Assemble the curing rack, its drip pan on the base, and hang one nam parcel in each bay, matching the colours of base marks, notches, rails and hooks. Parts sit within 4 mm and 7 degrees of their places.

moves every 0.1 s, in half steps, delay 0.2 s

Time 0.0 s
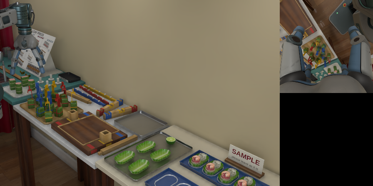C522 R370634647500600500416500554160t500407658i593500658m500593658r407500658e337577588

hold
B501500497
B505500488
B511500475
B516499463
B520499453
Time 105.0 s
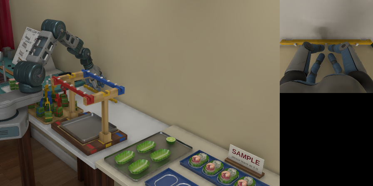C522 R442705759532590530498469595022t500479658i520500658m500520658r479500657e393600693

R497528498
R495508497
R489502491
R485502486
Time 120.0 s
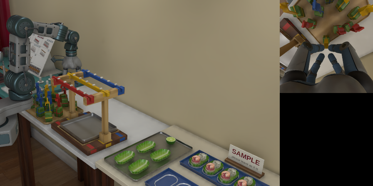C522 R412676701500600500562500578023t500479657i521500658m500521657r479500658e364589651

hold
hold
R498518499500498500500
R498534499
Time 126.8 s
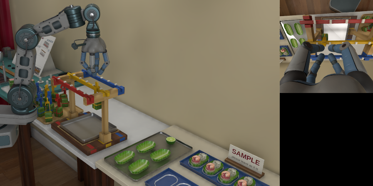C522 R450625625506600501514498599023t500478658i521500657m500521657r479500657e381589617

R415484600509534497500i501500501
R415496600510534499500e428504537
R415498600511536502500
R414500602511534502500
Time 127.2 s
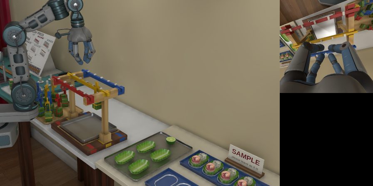C522 R432621646511599505538491592024t500478658i521500658m500521658r479500657e363589623

R415502600511534502500
R415508600511534502500
R417518601511534505500
R419532598510534507500
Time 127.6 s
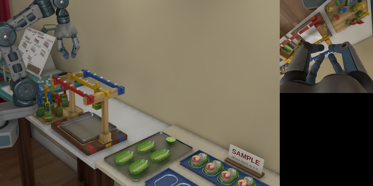C522 R413622667512599509560486578024t500478658i522500658m500521658r479500657e350591629

R421544594508534505500
R426558590503534507500
R431570584498534511500
R437584578495536511500
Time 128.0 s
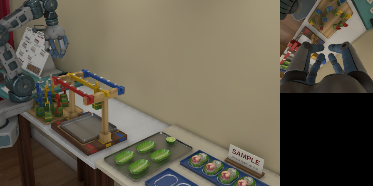C522 R395631686510599511579485560024t500478658i522500658m500521658r479500657e339592634

R441594571495536511500e504492519
R444598566493534510500e530492505
R453602560495534508500
R451604561495532508500
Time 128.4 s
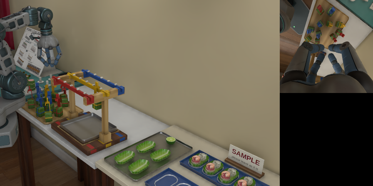C522 R382651701504600504592494538024t500478658i522500658m500521658r479500657e337590640

R450602558496528507500
R470586538499516504500
R489562517
R498532503
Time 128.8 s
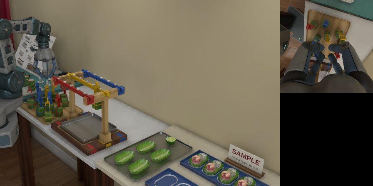C522 R372672712501600499598500519024t500478658i522500658m500521658r479500657e340589651

R501512498502500501500
hold
hold
hold
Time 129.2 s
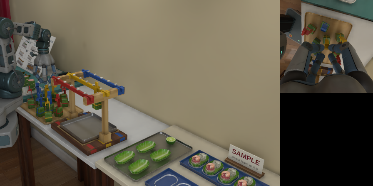C522 R372676712500600500598500519024t500478658i522500658m500521658r479500657e340588652

R500498500
R500506500
R502522501
R502534501500502500500
R502536501
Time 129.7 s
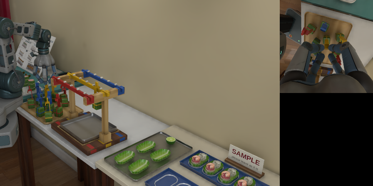C522 R372677712500600500598500519024t500478658i522500658m500521658r479500657e340588652

R500528500t500506500i494500500m500494500r504500501
R500514500
Rr505500500
Rt500503498i495500498m500496498r504500498
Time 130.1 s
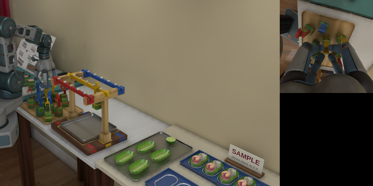C522 R372684713500600500598500518019t500481658i520500658m500519658r480500658e342588655

Rt500506497i491500496m500491496r508500496
Rt500507497i490500495m500490495r509500495
Rt500507497i490500495m500490495r510500495
Ri490500495m500489495r511500495
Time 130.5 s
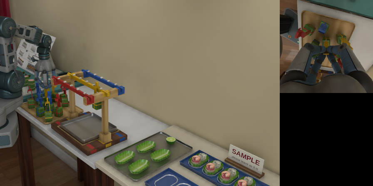C522 R372684713500600500598500518010t500486657i514500657m500515657r485500657e342588655

hold
R500488500m500489494
R500466500t500506497
R499434497501496498500
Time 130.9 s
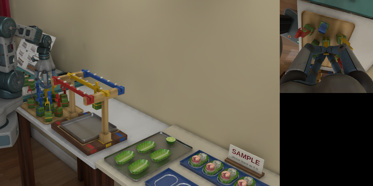C522 R372683713500600500598500518009t500486657i514500657m500514657r485500657e342588654

R497398493505490496500
R493374488510482492500
R489364483513474487500
R488364478514468485500
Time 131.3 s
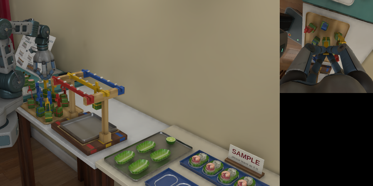C522 R372664712503600505597496525008t500486657i514500657m500514657r485500657e337589645

R489366473515466484500
R495370463517466482500
R504376450513466480500
R524390434509466479500e462514489
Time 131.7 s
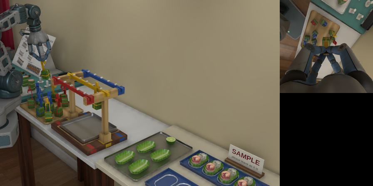C522 R370635706511597519587481545008t500486656i514500657m500514657r485500657e326593636

R541406419502468479500
R555426409493468481500
R561450406484468485500
R571474403478468486500
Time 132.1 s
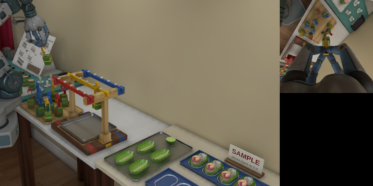C522 R378614690520594526570468564008t500486656i514500657m500514657r485500657e324595633

R575490401477470487500
R574498398477470487500
R573500400475470486500
R574500398474468488500
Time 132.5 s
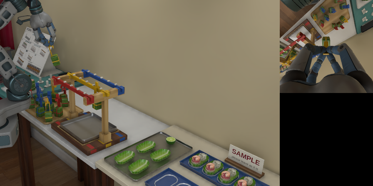C522 R391611673524595519553471580008t500486656i514500657m500514657r485500657e330596631

R574500398475468491500i489500494
R574500398475470491500
R574502398475470491500
R572504401475470491500
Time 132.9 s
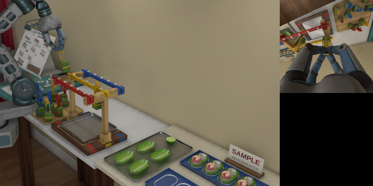C522 R410611649529595507528484595008t500486656i514500657m500514657r485500657e339595625

R573510404476472494500e531490489
R570522415482476502500e544484488
R572542435491488521500
R569566457500496533500
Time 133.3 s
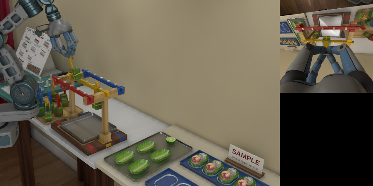C522 R423612632532595499509498600008t500486656i514500656m500514657r485500657e345593622

R559586479504500541500
R542588494503500535500
R525572498503500521500
R512548500501500510500
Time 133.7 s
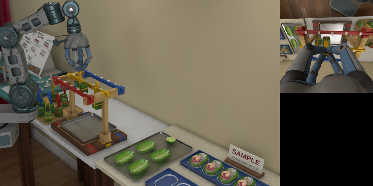C522 R436627624507600500506500600008t500486656i514500656m500514657r485500657e362589618

R501520498
hold
hold
Ri490500495m499490495r511500494
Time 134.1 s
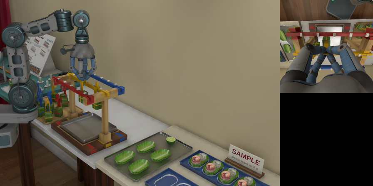C522 R439636624500600500506500600008t500486656i514500656m500514657r485500657e369588618

R500500500
R507500504
R518500517500502500500
R528504526
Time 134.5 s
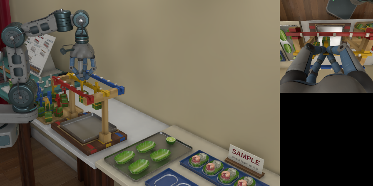C522 R439636625500600500506500600008t500486656i514500657m500514657r485500656e369588618

R533512529500502500500
R527520525t500503499i494500497m500494497r506500497
R514526512501502498500t500501500i499500500m500499500r501500500
R502524504t500498500i502500500m500502500r498500500
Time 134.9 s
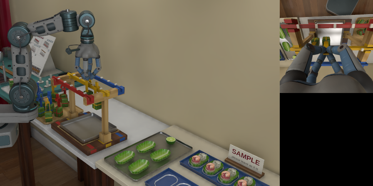C522 R445638630500600500507500600009t500486657i514500657m500514657r485500657e375588620

R500512500t500496500i504500500m500504500r496500500
R500502500t500496499i504500499m500504499r496500499
hold
Rt500498500i503500500m500503500
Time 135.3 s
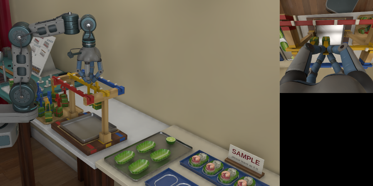C522 R445641631500600500508500600016t500483657i517500657m500517657r482500657e375588620

R500492500t500498501r499500501
R500472500t500498501i502500501m500502501r499500501
R500444500499502497500t500498501i502500501r499500501
R497406501500512488500
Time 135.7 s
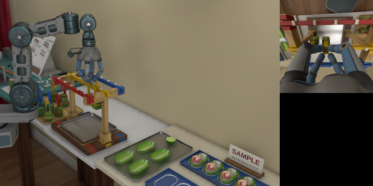C522 R445639631500600500508500600021t500480657i520500657m500520657r480500657e375588620

R491382511503520481500r499500500
R476378532505526474500
R461392556506528473500
R445418584511528479500
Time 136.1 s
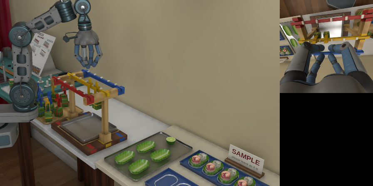C522 R443616634513599501520496598022t500479657i521500657m500521657r479500657e373588622

R434446600518526488500
R430470610522526495500
R428488613525526498500
R427496615527526499500
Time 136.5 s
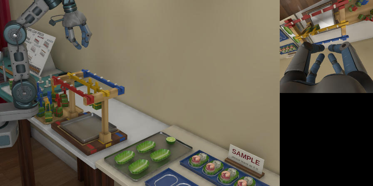C522 R430603653525596509538482591022t500479657i521500657m500521657r479500657e363588629

R425502614526524500500
R427508615528524501500e436508525
R428518613528524501500
R429534609527524503500
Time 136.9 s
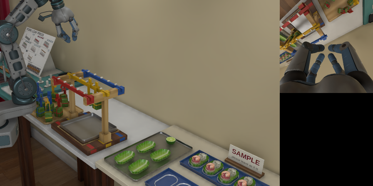C522 R414604677528593522554466577022t500479657i521500657m500521657r479500657e349590634

R433550602520524506500
R439568596507524514500
R445584591496524521500
R455598580491526525500
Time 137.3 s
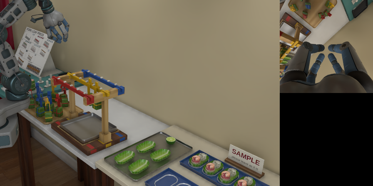C522 R399614699527592529569460560022t500479658i521500657m500521657r479500657e336591639

R459608569489526524500
R463614560487526523500
R465618556486526522500
R469618554487528520500
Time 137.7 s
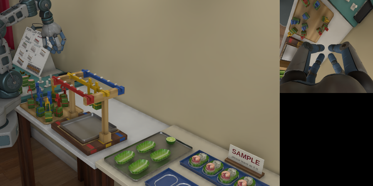C522 R389637714515598516585479548022t500479658i521500657m500521657r479500657e334589650

R469618554487528520500
R469618554488524518500
R475612546490520515500
R484588528
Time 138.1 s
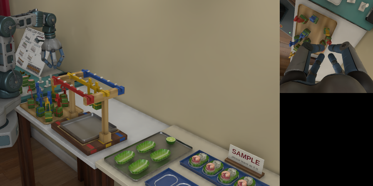C522 R381662725503600502595496531022t500479658i521500657m500521657r479500657e343589662

R493558510501502503500
R499526502
hold
hold
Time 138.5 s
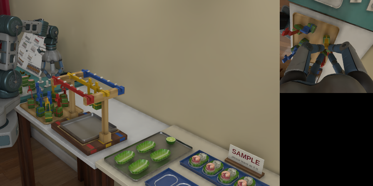C522 R379676729500600500597500526022t500479658i521500657m500521657r479500657e345590669

R501498498500500500500
hold
R500504500
R500520500500502500500
R500532500500504500500
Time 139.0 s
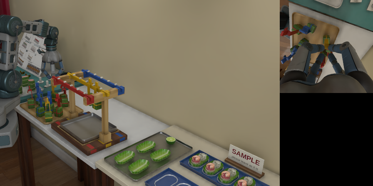C522 R379676729500600500597500526022t500479658i521500657m500521657r479500657e345590668

R500534500
R500528500t500505500i495500500m500495500r504500500
R501518498
Rt500505500i495500500m500495500r504500500
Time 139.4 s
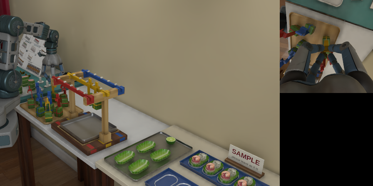C522 R379682729500600500597500524022t500479658i521500657m500521657r479500657e346590671

R500500500t500501500i499500500m500499500r501500500
Rt500504498i494500498m500495498r505500498
Rt500507496i490500495m500490495r510500495
Rt500508496i488500494m500488494r512500494
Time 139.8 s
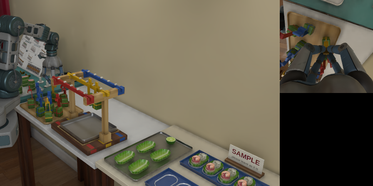C522 R379684729500600500597500524013t500484658i516500658m500516658r482500657e347590671

hold
hold
R500492500
R501470498
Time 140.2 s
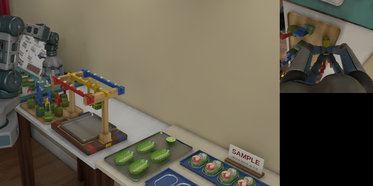C522 R379684729500600500597500525008t500487656i514500656m500514656r485500656e347590671

R499442497501498498500
R496404495505492496500
R494376491509486494500
R489366483514476490500
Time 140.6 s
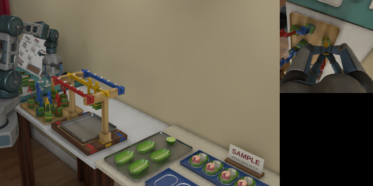C522 R379675729501600501597499526008t500487656i514500656m500514656r485500656e344589666

R487366477517470485500
R488366471517468482500
R492368461515468481500
R498376448515468481500
